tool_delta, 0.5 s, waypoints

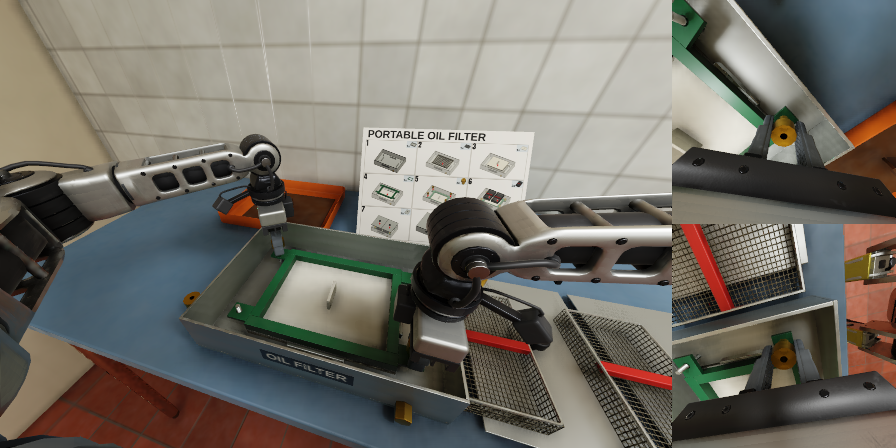R 118 340 161, 0 100 0, -27 0 -96, 29. L -134 340 393, 0 100 0, -34 0 94, 29. Base. Head 19 36. Camera 402, 0 58 81, 100 0 0

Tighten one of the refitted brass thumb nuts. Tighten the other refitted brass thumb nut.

R501500500501500631471 L498499500500500628471 B500500500
